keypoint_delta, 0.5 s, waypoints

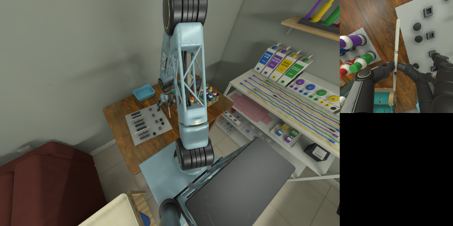R -13 810 634, 6 100 0, -99 6 -11, 0, tips 0 -14 173, 30 97 175, 0 8 175, -30 95 176. Camera 948, 0 82 57, 100 0 0

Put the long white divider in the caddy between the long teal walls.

R522479593494500490495499505t500530482i500499500m500457469r500500500
